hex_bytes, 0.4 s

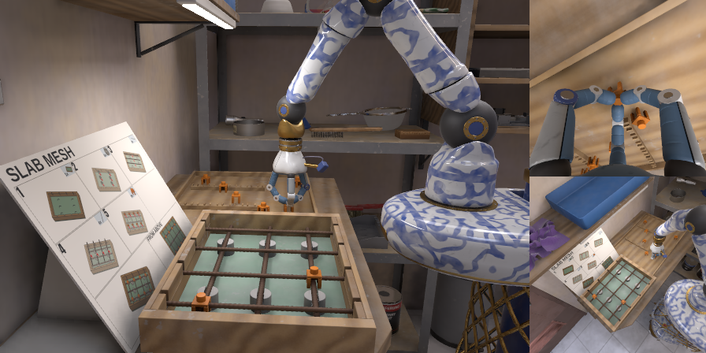R 67 361 1046, 0 100 1, -84 0 -54, 9, tips 0 -12 132, 11 6 132, -10 6 132. Base. Camera 390, 0 26 97, 100 -1 0

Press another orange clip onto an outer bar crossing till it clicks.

80880C78F800800800F3B80083D7CF7C17D37A08407DF79F800800800
